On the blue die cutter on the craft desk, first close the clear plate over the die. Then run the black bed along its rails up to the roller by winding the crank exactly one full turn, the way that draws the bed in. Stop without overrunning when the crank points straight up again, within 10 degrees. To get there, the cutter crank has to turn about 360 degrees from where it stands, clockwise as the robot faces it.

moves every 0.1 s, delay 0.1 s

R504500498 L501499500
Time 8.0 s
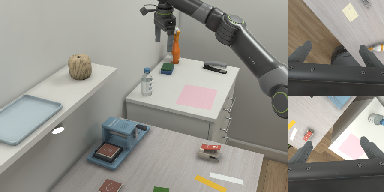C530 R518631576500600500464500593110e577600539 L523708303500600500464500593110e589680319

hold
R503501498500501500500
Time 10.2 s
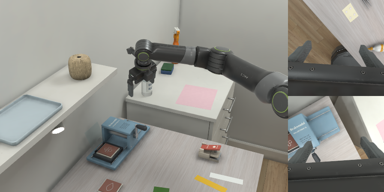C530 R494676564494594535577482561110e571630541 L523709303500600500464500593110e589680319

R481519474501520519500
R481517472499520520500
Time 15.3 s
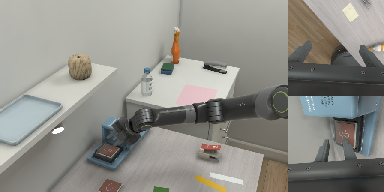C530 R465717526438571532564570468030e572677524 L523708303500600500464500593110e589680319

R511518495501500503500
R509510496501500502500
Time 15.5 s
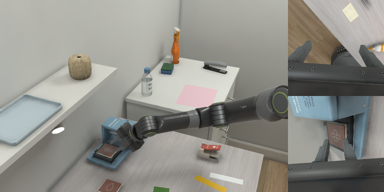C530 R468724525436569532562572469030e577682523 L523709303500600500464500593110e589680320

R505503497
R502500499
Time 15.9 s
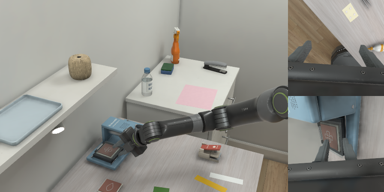C530 R470726524435568533561573469030e578683522 L523709303500600500464500593110e589680320

R503498499
R510496495
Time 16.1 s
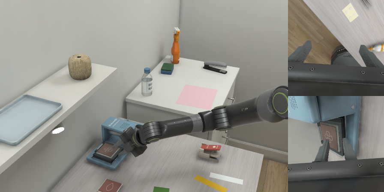C530 R470726524435568533561573469030e578683522 L523709303500600500464500593110e589680320

R519493492501499500516
R523482491505494496500
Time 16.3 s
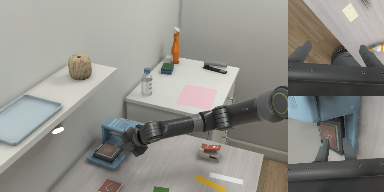C530 R472726523435568533561573469030e579683523 L523709303500600500464500593110e589680320

R525470493510488491500
R525461496515479485500
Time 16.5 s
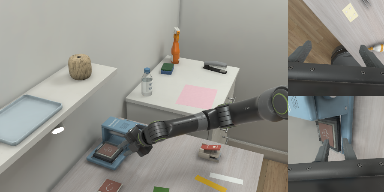C530 R478721521436569532566572477038e583678529 L523708303500600500464500593110e589680320

R525458500520472481500
R524459507523466478500
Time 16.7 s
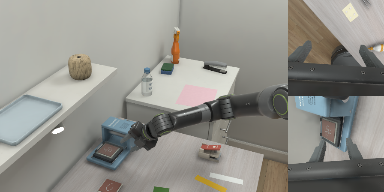C530 R482714520438572531574567491046e583673533 L523709303500600500464500593110e589680320

R524463514524461476500
R524471521523458476500
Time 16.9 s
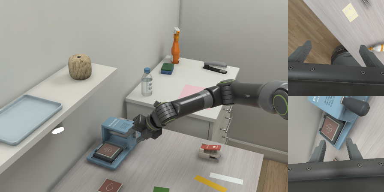C530 R487706522443577529582553521046e583659540 L523709303500600500464500593110e589680320

R524480526521459477500
R520490525516466482500
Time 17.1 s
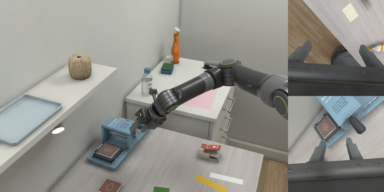C530 R492700526448582526578532554046e584639546 L523709303500600500464500593110e589680320

R515497521511474487500
R512501516508481491500e484450485
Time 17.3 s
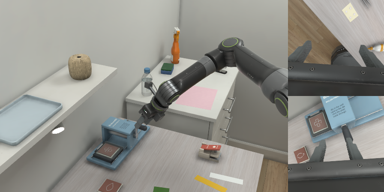C530 R496698531454586523563513577046e583620546 L523708303500600500464500593110e589680320

R509502511505487494500e491478491
R506501506503492496500e501501501 L501499500
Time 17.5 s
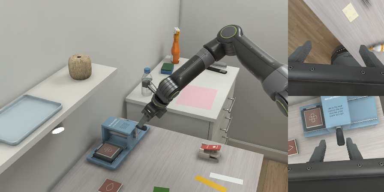C530 R498699536457588522549502587046e579607542 L523709303500600500464500593110e589680319

R505499503501497498500e503506503
hold
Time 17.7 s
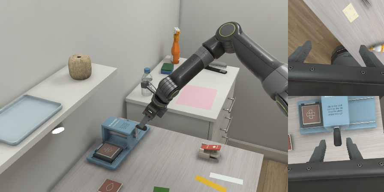C530 R498700536458588521545500589046e579608542 L523709303500600500464500593110e589680319

hold
hold
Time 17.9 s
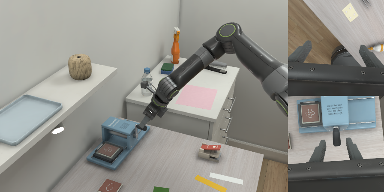C530 R499700537459589521545500589046e579608542 L523708303500600500464500593110e589680319

hold
R500498505
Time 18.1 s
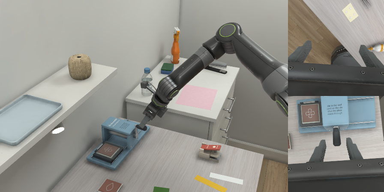C530 R498700536459589521545500589046e579609542 L523709303500600500464500593110e589680319

R497502506499500499500
R495507506498500497500
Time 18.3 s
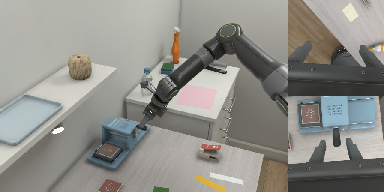C530 R498700538459589521545500589046e582617545 L523709303500600500464500593110e589680320

R494510504498500497500
R496513501499500498500
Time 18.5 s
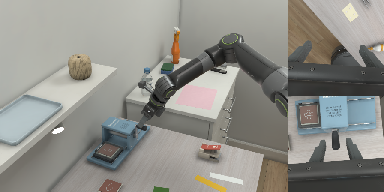C530 R496702539461590519545500589046e584628546 L523708304500600500464500593110e589680320

R500514500500500500472
R502510499
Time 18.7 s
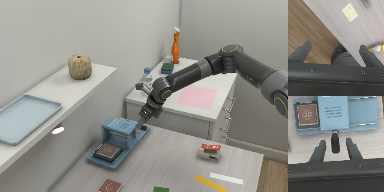C530 R495705539462591519545500589046e584633546 L523708304500600500464500593110e589680320

R503505500
hold
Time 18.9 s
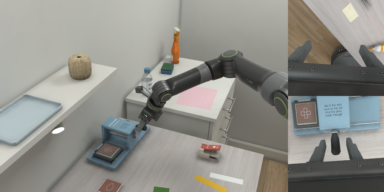C530 R495708539462591519545501589034e585637546 L523708303500600500464500593110e589680319

hold
R501499500
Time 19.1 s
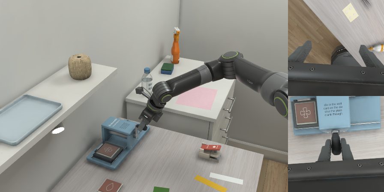C530 R495708539462591519545501589021e585637546 L523708303500600500464500593110e589680319

hold
R501499500500500500496
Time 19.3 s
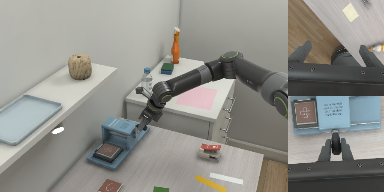C530 R495708539462591519545500589021e585638546 L523708303500600500464500593110e589680320

hold
hold
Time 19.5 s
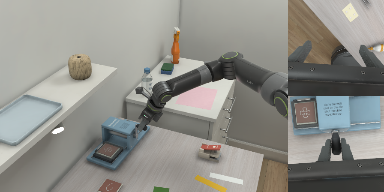C530 R495708539462591519545500589021e585638546 L523708303500600500464500593110e589680320

R504499505
R507500510
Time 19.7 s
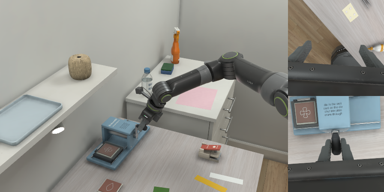C530 R495708540462591518545501589021e585637546 L523709303500600500464500593110e589680319

R510503516501500500500
R511506519
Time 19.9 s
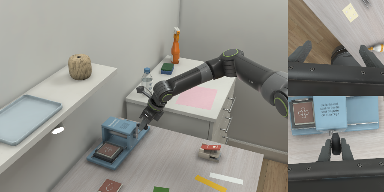C530 R497709542462591518545501589021e586634547 L523709303500600500464500593110e589680319

R512512520
R511516518
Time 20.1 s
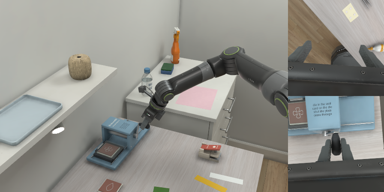C530 R499711547462590519545501589021e587633547 L523708303500600500464500593110e589680320

R509521513
R507524509
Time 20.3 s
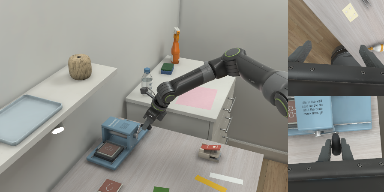C530 R500716550462590519545501589021e589638547 L523708303500600500464500593110e589680320

R504526503
R502528499
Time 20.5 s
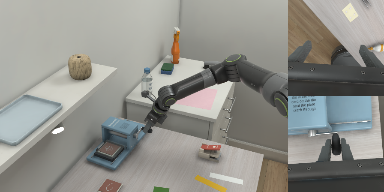C530 R501720551461590518545501589021e590641547 L523708303500600500464500593110e589680320

R500529494
R498528491
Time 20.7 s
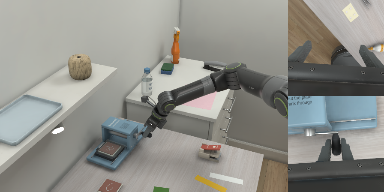C530 R500726550461590518544501590021e590649546 L523709303500600500464500593110e589680319

R496524487
R494520483501500499507
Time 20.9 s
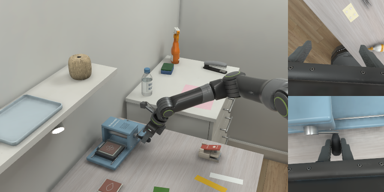C530 R498733546461590519545501590021e590661542 L523709303500600500464500593110e589680320

R492514479
R491508477500501500506
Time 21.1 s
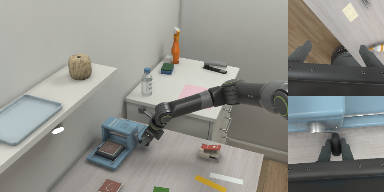C530 R497736542462590519545500589022e588667538 L523708304500600500464500593110e589680320

R490502475
R489497474
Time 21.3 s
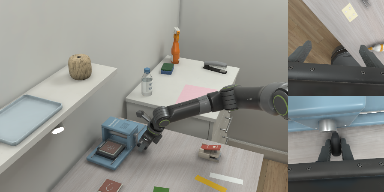C530 R494737538462590519545500589022e587670536 L523708304500600500464500593110e589680320

R489490474
R490485477500499500500
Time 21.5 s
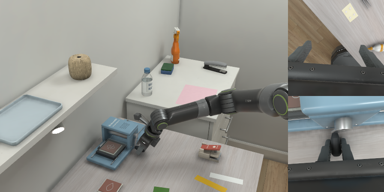C530 R493737534462590519545500589022e586672535 L523708303500600500464500593110e589680320

R493479482
R495473487 L501499501
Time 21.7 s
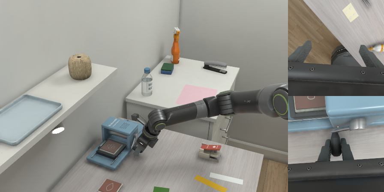C530 R491733530462591519545500589022e583673533 L523709303500600500464500593110e589680319

R498467493
R501465499
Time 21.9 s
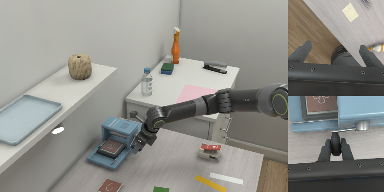C530 R489728527462591519545500590022e582671534 L523708303500600500464500593110e589680319

R504466505 L502499499
R507468511
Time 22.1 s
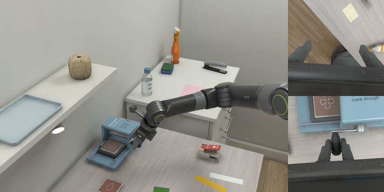C530 R489719527462591518544501590022e581662538 L523709303500600500464500593110e589680319

R510471517
R512476521 L501499501
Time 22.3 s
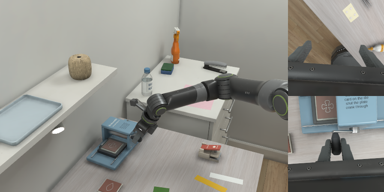C530 R490714529462591518544501590021e581658540 L523709303500600500464500593110e589680319

R513484522
R511491519 L502499500
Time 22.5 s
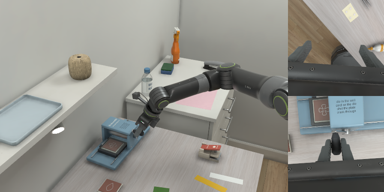C530 R493709535461590518545501590021e584644545 L523708303500600500464500593110e589680320

R508495514 L502500499
R506497510
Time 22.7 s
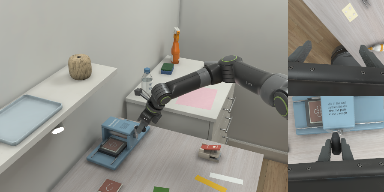C530 R495708538462591518545501590021e585640546 L523708304500600500464500593110e589680320

R505498506 L501500499
hold
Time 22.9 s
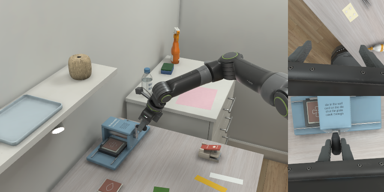C530 R495708539462591519544500590021e585638546 L523709303500600500464500593110e589680320

hold
R502499501
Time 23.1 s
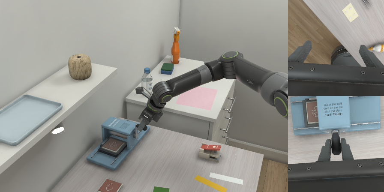C530 R495708539462590519545500589021e585637546 L523709303500600500464500593110e589680320

R502499501500500500513
hold
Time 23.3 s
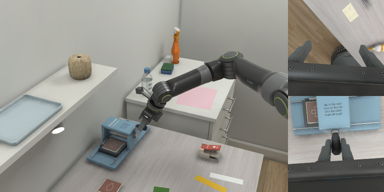C530 R495708539462591519545500589021e585637546 L523709303500600500464500593110e589680320

hold
hold
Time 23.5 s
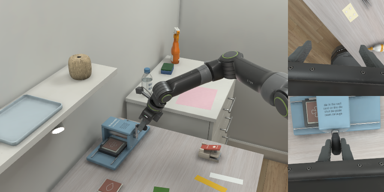C530 R495708539462591519545500589026e585637546 L523709303500600500464500593110e589680320

hold
hold
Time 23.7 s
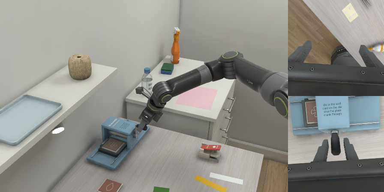C530 R495708540462591519545500589034e585637546 L523709304500600500464500593110e589680320

R502497498500500500540
R504492498501500499540
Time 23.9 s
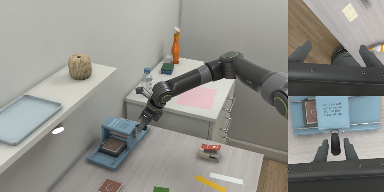C530 R495708539462591519545500589048e585637546 L523709303500600500464500593110e589680320

R506486497501500497540
R509479493502500495540
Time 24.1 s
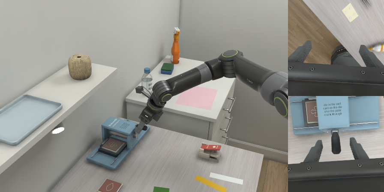C530 R496707539463591519545499589069e585636546 L523709303500600500464500593110e589680320

R511473490502501494536
R514468486502501493500
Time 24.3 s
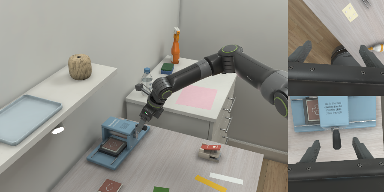C530 R497702537467592521545496589074e583631546 L523709303500600500464500593110e589680320

R516466482503500492500
R516467480503500492500
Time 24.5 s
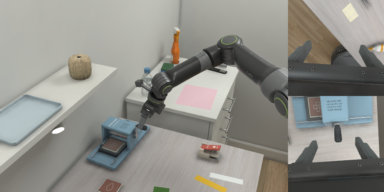C530 R501693533474594523545490589101e580616544 L523709303500600500464500593110e589680320

R515473481502501494500
R510484489
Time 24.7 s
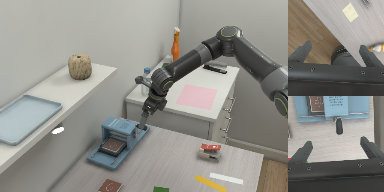C530 R503687528479594525545486588110e578608541 L523709303500600500464500593110e589680320

R506493497500500499500
hold
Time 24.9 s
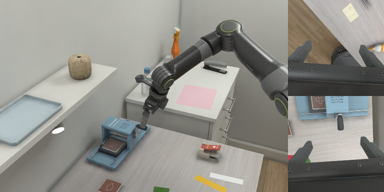C530 R504686527479594526545486588110e577606541 L523709303500600500464500593110e589680320

hold
hold
